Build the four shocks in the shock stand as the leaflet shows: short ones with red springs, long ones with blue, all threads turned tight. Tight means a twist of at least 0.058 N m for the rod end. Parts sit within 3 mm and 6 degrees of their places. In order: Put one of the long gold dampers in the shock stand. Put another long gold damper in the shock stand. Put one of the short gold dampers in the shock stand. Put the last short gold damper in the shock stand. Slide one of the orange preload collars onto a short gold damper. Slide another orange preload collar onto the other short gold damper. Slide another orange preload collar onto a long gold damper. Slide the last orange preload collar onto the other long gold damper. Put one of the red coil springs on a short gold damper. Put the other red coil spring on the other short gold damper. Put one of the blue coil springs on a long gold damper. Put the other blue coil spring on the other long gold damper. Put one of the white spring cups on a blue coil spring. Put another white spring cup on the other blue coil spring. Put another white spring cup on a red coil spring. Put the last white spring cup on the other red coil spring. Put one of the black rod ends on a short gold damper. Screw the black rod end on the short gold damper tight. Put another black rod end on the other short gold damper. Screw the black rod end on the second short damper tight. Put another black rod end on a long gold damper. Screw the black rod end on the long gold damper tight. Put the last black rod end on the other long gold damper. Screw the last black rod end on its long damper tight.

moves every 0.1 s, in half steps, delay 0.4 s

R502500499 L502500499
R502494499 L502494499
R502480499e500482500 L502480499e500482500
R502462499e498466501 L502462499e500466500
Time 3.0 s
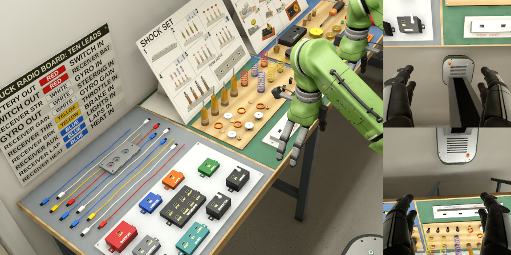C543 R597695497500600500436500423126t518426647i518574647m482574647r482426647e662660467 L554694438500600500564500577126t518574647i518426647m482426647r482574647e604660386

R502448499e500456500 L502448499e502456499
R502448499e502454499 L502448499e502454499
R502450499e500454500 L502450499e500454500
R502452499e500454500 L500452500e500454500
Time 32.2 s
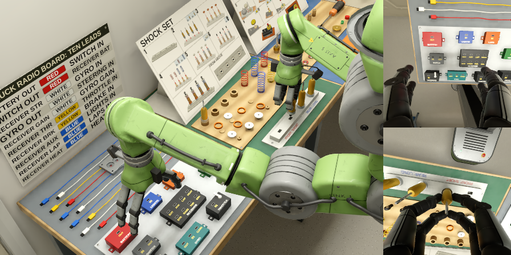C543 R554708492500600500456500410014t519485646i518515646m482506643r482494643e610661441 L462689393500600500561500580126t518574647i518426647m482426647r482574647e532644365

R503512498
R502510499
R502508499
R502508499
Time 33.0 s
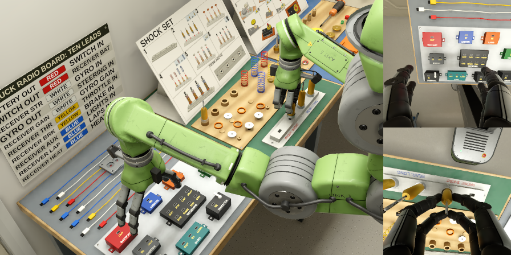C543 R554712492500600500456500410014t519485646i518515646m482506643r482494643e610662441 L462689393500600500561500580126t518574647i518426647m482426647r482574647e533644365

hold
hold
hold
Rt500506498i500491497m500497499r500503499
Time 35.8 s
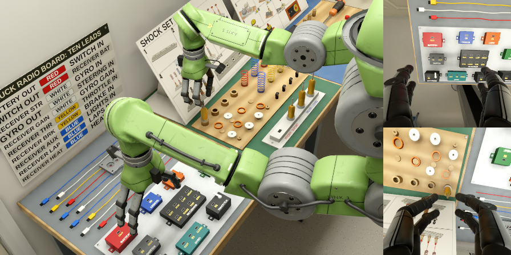C543 R488703496501600500456500410032t519476647i518524647m482524647r482476647e558641463 L462689393500600500561500580126t518574647i518426647m482426647r482574647e533644365

R501524502
R501546502
R504554502
R504546502
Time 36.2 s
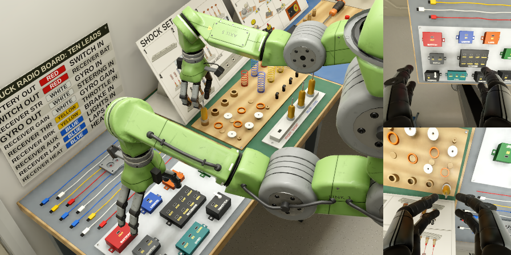C543 R488703496500600500456500410032t519476647i518524647m482524647r482476647e558641462 L463689392500600500561500580126t518574647i518426647m482426647r482574647e533644365

R504528500
hold
hold
hold
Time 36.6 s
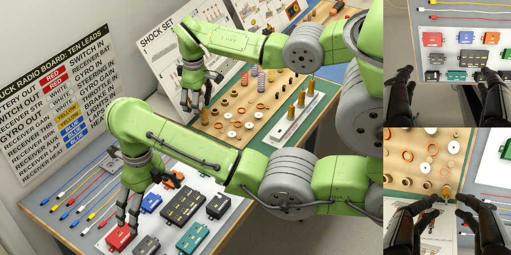C543 R488712496500600500456500410032t519476647i518524647m482524647r482476647e557642463 L462689393500600500561500580126t518574647i518426647m482426647r482574647e533644365

hold
hold
hold
hold
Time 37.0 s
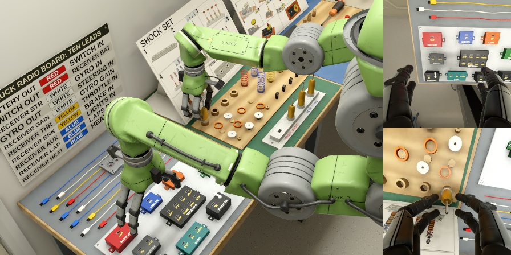C543 R488714496500600500456500410032t519476647i518524647m482524647r482476647e558643463 L462689392500600500561500580126t518574647i518426647m482426647r482574647e533644365

hold
Rt500506500i500494500m500494500r500506500
Rt500511500i500489500m500489500r500511500
R503498501t500503499i500495499m500495499r500505499
Rt500501500i500499500m500498500r500501500
Rt500501500i500499500m500497500r500504500
Rt500506499i500493498m500493498r500507498
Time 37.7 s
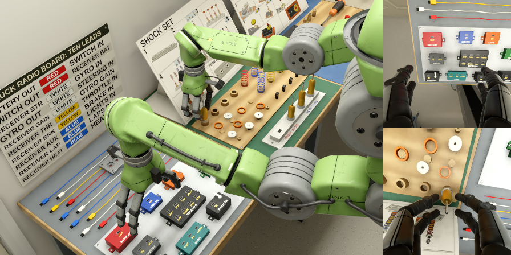C543 R488714496500600500456500410022t519482647i518520647m482519647r482480647e558643463 L462689392500600500561500580126t518574647i518426647m482426647r482574647e533644365

Rt500510497i500486495m500487495r500513495
Rt500512495i500482493m500485493r500515493
R504492500m500489495r500511495
R504480500t500512495m500492497
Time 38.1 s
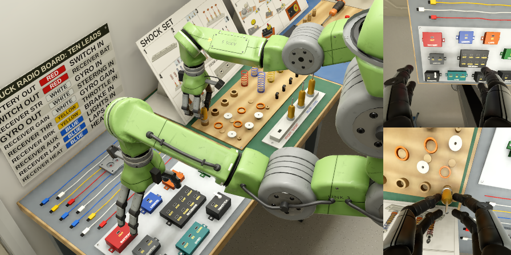C543 R488714497500600500456500410017t519484647i518517647m482514646r482486646e558643463 L462689392500600500561500580126t518574647i518426647m482426647r482574647e533644365

R503466498
R503456498
R516452495
R538454489
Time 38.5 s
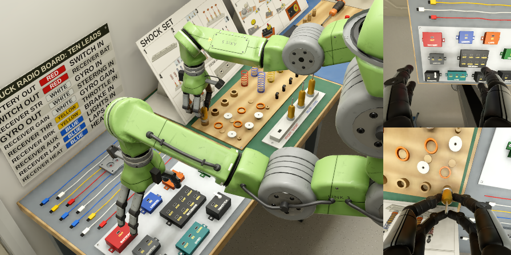C543 R488713497500600500456500410014t519485646i518516646m482506643r482494642e558643463 L462689392500600500561500580126t518574647i518426647m482426647r482574647e533644365

R565470479
R591490473
R607508468
R610514466
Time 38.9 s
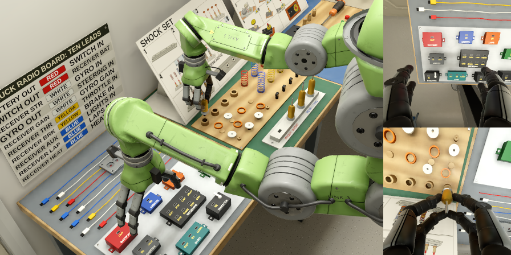C543 R491704496499600500456500410014t519485646i518516646m482506643r482494643e561645461 L462689392500600500561500580126t518574647i518426647m482426647r482574647e533644365

R608514465
R608514465
R609516467
R609516467
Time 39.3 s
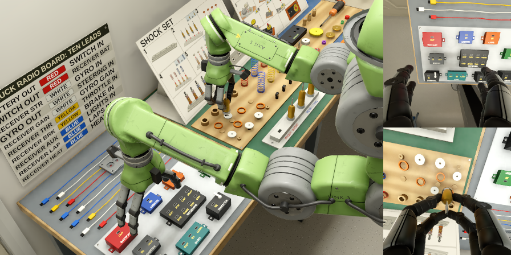C543 R511704490499600501456500410014t519485646i518516646m482506643r482494643e579656454 L462689392500600500561500580126t518574647i518426647m482426647r482574647e533644365

R598514469
R580512475
R555508483e542496477 Le498502501
hold
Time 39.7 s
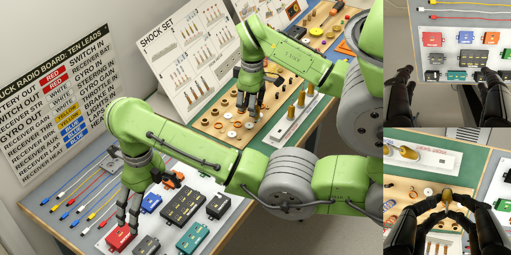C543 R532706483499600501456500410014t519485646i518516646m482506643r482494643e598663445 L462689393500600500561500580126t518574647i518426647m482426647r482574647e532644365

R506502499
hold
hold
hold
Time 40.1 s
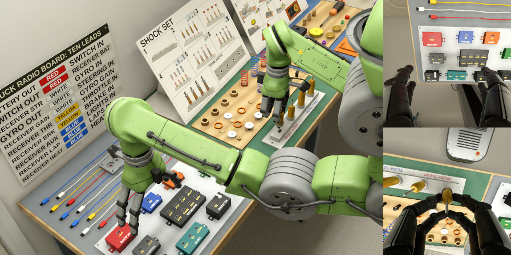C543 R544708480499600500456500410014t519485646i518516646m482506643r482494643e608663440 L463689392500600500561500580126t518574647i518426647m482426647r482574647e532644365

hold
R503500498
R502500496
hold
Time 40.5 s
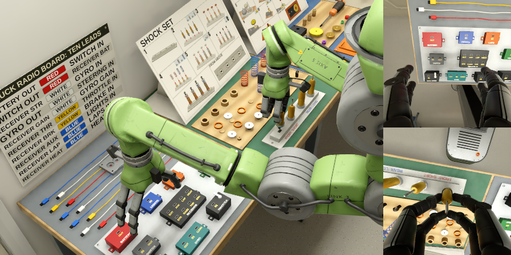C543 R544708480500600500456500410014t519485646i518516646m482506643r482494643e608663440 L462689393500600500561500580126t518574647i518426647m482426647r482574647e532645365

hold
hold
R503504501
R503510501
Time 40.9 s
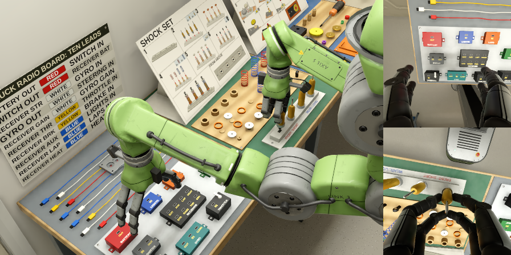C543 R544708479500600500456500410014t519485646i518516646m482506643r482494643e608663440 L462689393500600500561500580126t518574647i518426647m482426647r482574647e532645365

R503512501
R501510502
R500510500
R502510499
R502508499
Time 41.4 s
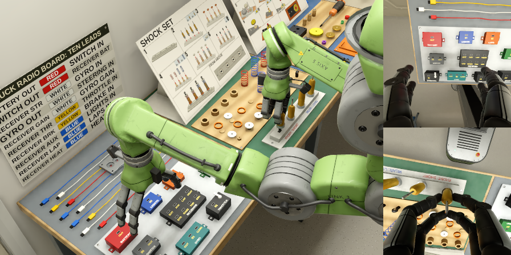C543 R544710479500600500456500410014t519485646i518516646m482506643r482494643e608664440 L462689393500600500561500580126t518574647i518426647m482426647r482574647e532645365

R502508499
R503510498
R503510498
hold
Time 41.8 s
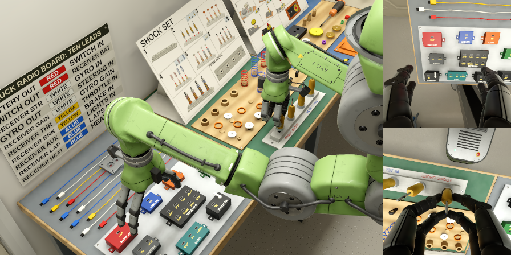C543 R544712480500600500456500410014t519485646i518516646m482506643r482494643e608665440 L462689393500600500561500580126t518574647i518426647m482426647r482574647e532645365

hold
hold
Rt500506498i500491498m500496499r500504499
Rt499500500i500499500m500499500r500501500
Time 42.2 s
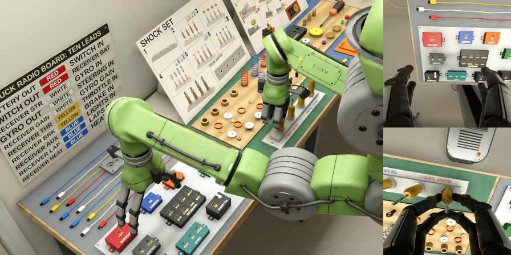C543 R544714479500600500456500410014t519485646i518516646m482506643r482494643e609665439 L462689393500600500561500580126t518574647i518426647m482426647r482574647e532645365

Rt500499500i500501500m500501500r500499500
R500496500t500498500i500501500m500502500r500499500
R495478503500498500500t500498499i500502499m500502499r500498499
R483458506500494500500t500498500i500502500m500503500r500497500
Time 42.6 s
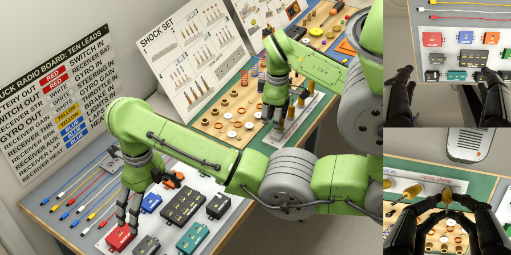C543 R544714479500600500456500410015t519485646i518516647m482506643r482493643e609665439 L462689393500600500561500580126t518574647i518426647m482426647r482574647e532645365

R450462514500486500500t500492500i500508500m500513502r500488502
R422478522500480500500i500508500m500515503r500485503
R420490523500482500500t500494500i500506500m500514503r500487503
R439496519500486500500r500492502
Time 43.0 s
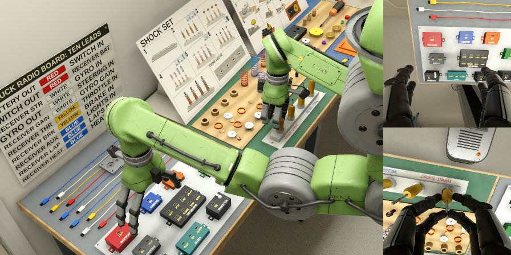C543 R543711480500600500457500410020t518482646i518518646m482508643r482492643e607664441 L462689393500600500561500580126t518574647i518426647m482426647r482574647e532645365

R468498510m500505501r500496501
R491498501501496502500r500497500
Rr500498500
hold
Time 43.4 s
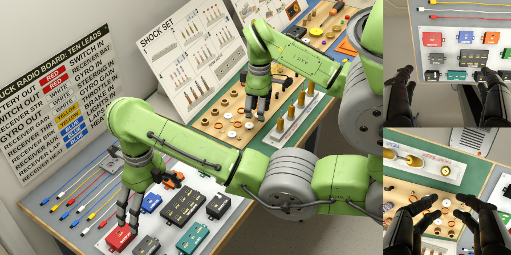C543 R529707484501600500468500405035t518475646i518526646m482523646r482478646e593660447 L462689393500600500561500580126t518574647i518426647m482426647r482574647e532645365

R503498501t500499500i500501500m500501500
Rt500493502i500507502m500507502r500493502
Rt500481504i500523504m500523504r500478504
Rt500463502i500535502m500536502r500462502
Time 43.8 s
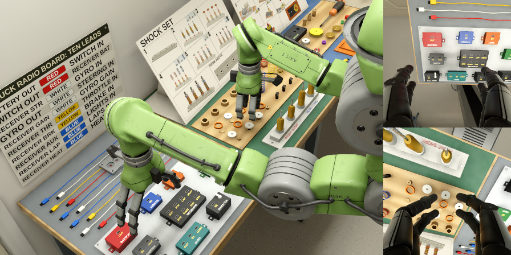C543 R526707484500600500470500405035t518474646i518526646m482526647r482474646e592660448 L462689392500600500561500580126t518574647i518426647m482426647r482574647e533645365

Rt500462499i500536499m500536499r500461499
Ri500528496m500528496r500472496
Rt500487497
Rt500493498
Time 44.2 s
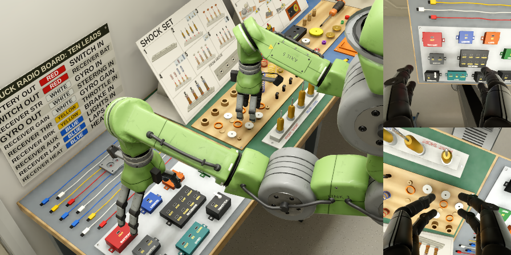C543 R526707485500600500470500405062t518461650i518539650m482539650r482461650e592660448 L462689393500600500561500580126t518574647i518426647m482426647r482574647e532645365

hold
hold
R486504499498520497500t500507500i500497500m500498500r500502500
R468510501497542495500t500513500i500492500m500492500r500508500
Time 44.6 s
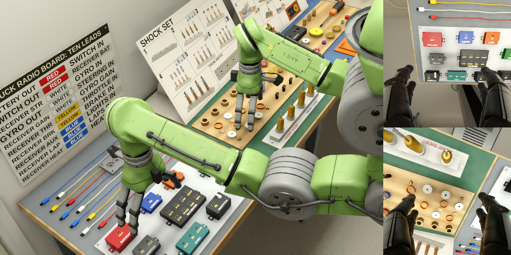C543 R526707485500600500470500405126t519428647i518572647m482573647r482427647e592660448 L462689392500600500561500580126t518574647i518426647m482426647r482574647e532645365

R444518504493568492500t500512500i500488500m500489500r500512500
R428524504491586489500t500510500i500489500m500490500r500511500
R421532508489592490500t500507500i500489499m500490499r500511499
R428540509490584492500t500505500i500489500m500490500r500511500
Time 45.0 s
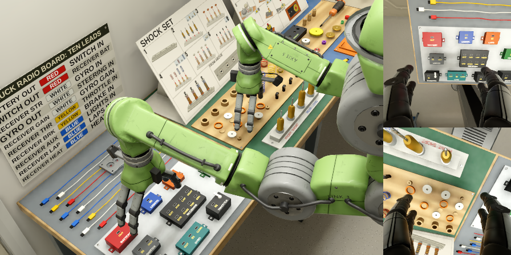C543 R524708485502600499462500408126t519429647i518571647m482572647r482428647e588660450 L463689392500600500561500580126t518574647i518426647m482426647r482574647e532645365

R454546505493558497500t500504500i500489500m500490500r500511500
R479542501497530502500t500505500i500488499m500489500r500512500
R499528498t500507500i500488495m500489499r500511496
Rt500508500i500488490m500489494r500512491
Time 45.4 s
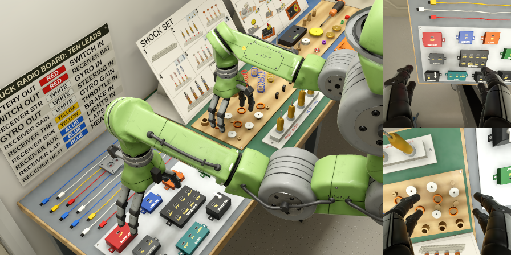C543 R509714485507599490417500444098t518442647i518557647m482558647r482443647e572655457 L462689393500600500561500580126t518574647i518426647m482426647r482574647e533645365

Rt500508499i500487485m500488488r500513484
Rt500509496i500489489m500488485r500511488
Rt500509492i500490493m500490489r500510492
Rt500509489i500497498m500490495r500503498
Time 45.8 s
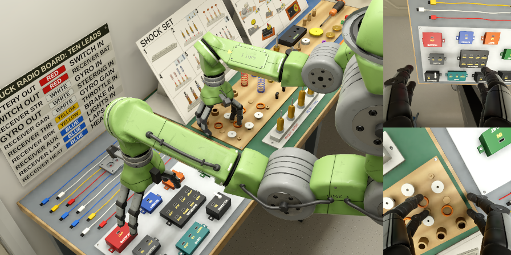C543 R505721486506599487408500462076t518449647i518542644m482545646r482458645e570655459 L462689392500600500561500580126t518574647i518426647m482426647r482574647e533645365

R501498502t500512487i500496499m500497498r500504499
R501498502t500510492m500496500r500503500
Rt500508496
Rt500502501m500499500r500501500
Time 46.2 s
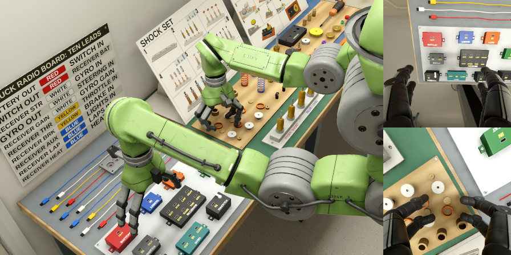C543 R505721486505599487408500461051t518461641i518528631m482530631r482472631e570655459 L462689393500600500561500580126t518574647i518426647m482426647r482574647e533645365

Rt500498503i500493498m500493498r500507498
Rt500503499i500499500m500499500r500501500
R502512499
R503534498
